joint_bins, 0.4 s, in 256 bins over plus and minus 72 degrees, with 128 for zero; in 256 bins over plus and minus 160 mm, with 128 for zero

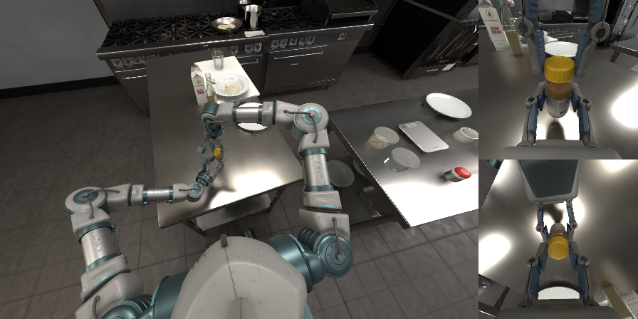R joints 114 21 -108 89 -69 81 -74, 513 -63 144, -1 1 -100, 69 72 0, 38. L joints 91 27 -117 119 -18 -52 -70, 513 -63 85, 73 -64 -21, -66 -75 1, 42. Torso joints 362. Base. Head -18 58. Camera 77 -22 751, 50 -17 -85, -31 -95 0

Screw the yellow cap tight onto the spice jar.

132 126 122 128 133 124 206 72 128 128 128 128 128 128 128 79 128 128 128 128 128 128
